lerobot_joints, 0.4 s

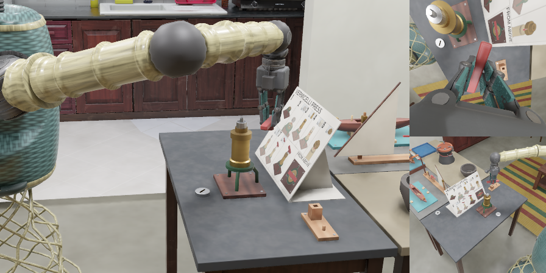R joints 118 49 64 100 107 83 -3, 762 -276 269, 0 0 -100, 75 -66 0, 20. Torso joints 597. Camera 79 -1743 791, 30 89 -34, 95 -31 2
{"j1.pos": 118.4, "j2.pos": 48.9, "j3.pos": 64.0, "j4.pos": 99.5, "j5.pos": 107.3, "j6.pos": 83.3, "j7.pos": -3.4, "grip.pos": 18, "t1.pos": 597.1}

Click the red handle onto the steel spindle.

{"j1.pos": 118.1, "j2.pos": 44.1, "j3.pos": 66.7, "j4.pos": 102.7, "j5.pos": 108.9, "j6.pos": 83.0, "j7.pos": -9.6, "grip.pos": 0, "t1.pos": 597.2}
